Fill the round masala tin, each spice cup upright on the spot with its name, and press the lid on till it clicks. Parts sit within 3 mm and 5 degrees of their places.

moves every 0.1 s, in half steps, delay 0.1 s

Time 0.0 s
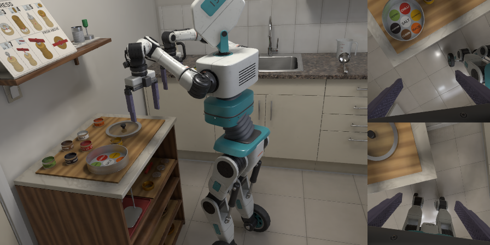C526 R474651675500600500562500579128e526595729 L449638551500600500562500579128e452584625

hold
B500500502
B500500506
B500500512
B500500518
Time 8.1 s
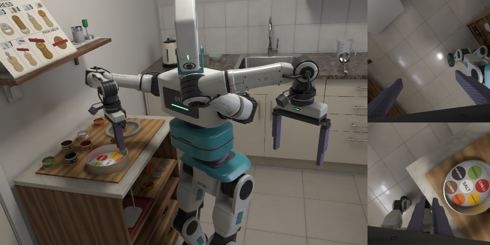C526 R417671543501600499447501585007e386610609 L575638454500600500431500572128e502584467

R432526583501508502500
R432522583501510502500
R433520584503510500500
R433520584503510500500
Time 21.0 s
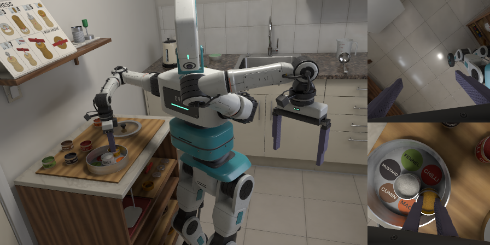C526 R397697583500600500478500598027e405625657 L575638454500600500431500572128e502584467

R500500500500500500490
hold
R500500500500500500491
hold
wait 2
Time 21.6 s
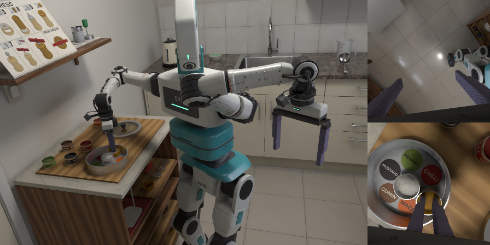C526 R397697583500600500478500598017e405625657 L575638454500600500431500572128e502584467

hold
hold
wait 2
R499470498
R489442498
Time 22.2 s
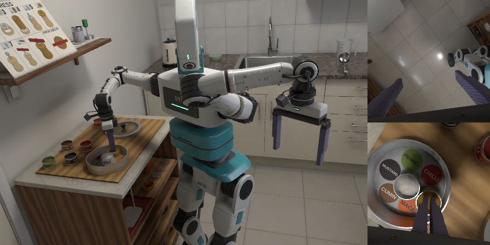C526 R397697583500600500478500598006e405625657 L575638454500600500431500572128e502584467

R454444495
R417462489
R398480486
R393494487
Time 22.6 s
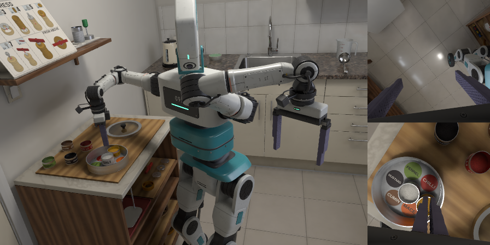C526 R388686581500600500478500598006e403624655 L575638454500600500431500572128e502584467

R390500487
R389502485
R390504487e470490450 Le500502500
R396508488
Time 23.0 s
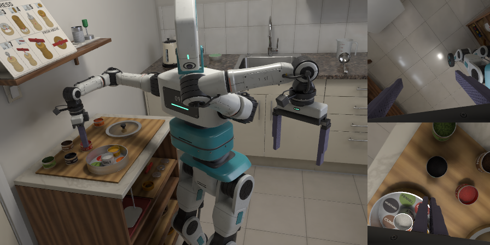C526 R364685578501600500478500598006e396623645 L575638454500600500431500572128e502584467

R418518491
R448530497
R474522499
R492508499
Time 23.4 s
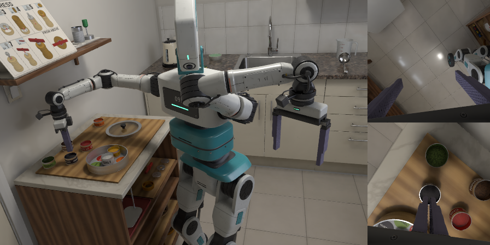C526 R346689576501600500478500598006e391622636 L575638454500600500431500572128e502584467

hold
hold
R501518502
R501534502
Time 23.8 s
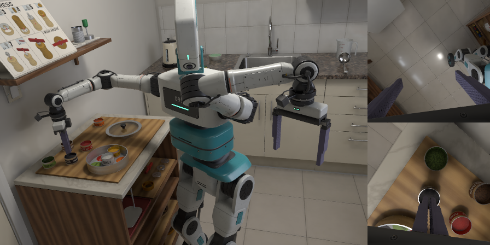C526 R345690576500600500478500598006e391622636 L575638454500600500431500572128e502584467

R501536502
R501528502
R500518500
R498510501500500500522
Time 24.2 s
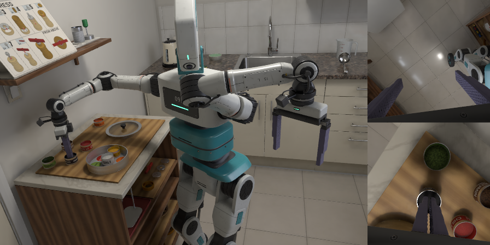C526 R345697576500600500478500598006e391624636 L575638454500600500431500572128e502584467

R498504501
hold
hold
hold
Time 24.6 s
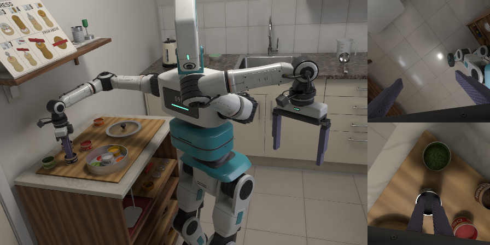C526 R345698576500600500478500598025e391625636 L575638454500600500431500572128e502584467

hold
R502496499500500500505
R503474498
R508450494
R530434483
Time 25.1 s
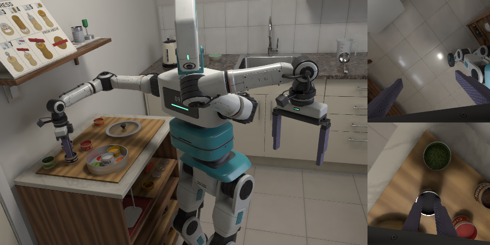C526 R346696576500600500478500598026e391624636 L575638454500600500431500572128e502584467

R555432469
R576452458e502484503
R590474450500500500500e498488494
R595490447e495492486
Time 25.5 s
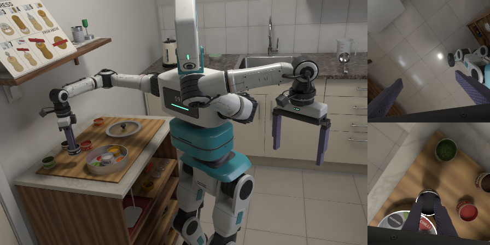C526 R357683570500600500478500598026e391621637 L575638454500600500431500572128e502584467

R595498447e492494479
R593502448e490492473
R589504452
R570514460
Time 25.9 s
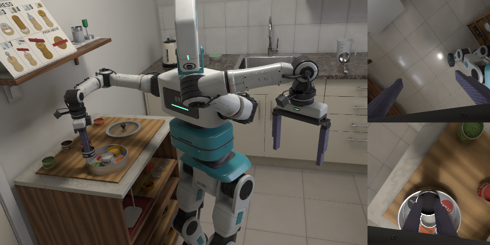C526 R377682559499600500478500598026e390619633 L575638454500600500431500572128e502584467

R548522474
R523516488
hold
hold
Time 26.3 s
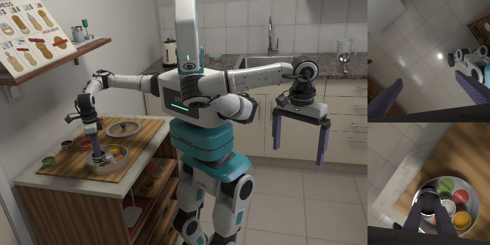C526 R389685552500600500478500598026e388620628 L575638454500600500431500572128e502584467

hold
R498512501
R498528501
R498540501
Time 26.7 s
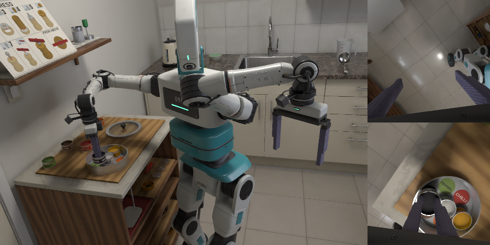C526 R388686553500600500478500598026e388620628 L575638454500600500431500572128e502584467

R500544500
R500540500
R500530500
R500514500
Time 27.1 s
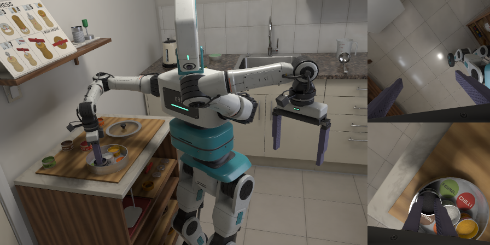C526 R388695553500600500478500598026e388623628 L575638454500600500431500572128e502584467

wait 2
R500500500500500500490
R500500500500500500490
R500500500500500500490
hold
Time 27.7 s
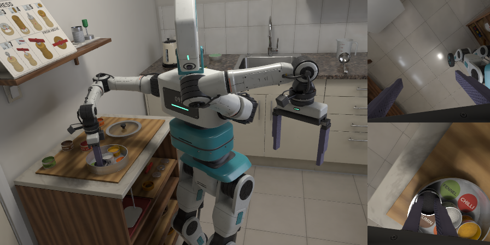C526 R388697553500600500478500598026e388624628 L575638454500600500431500572128e502584467

hold
R500500500500500500492
hold
hold
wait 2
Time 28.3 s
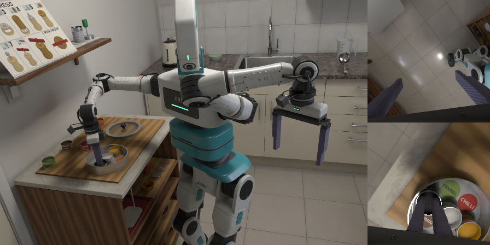C526 R388697553500600500478500598009e388624628 L575638454500600500431500572128e502584467

hold
hold
R498470501
R496444508
R479444536
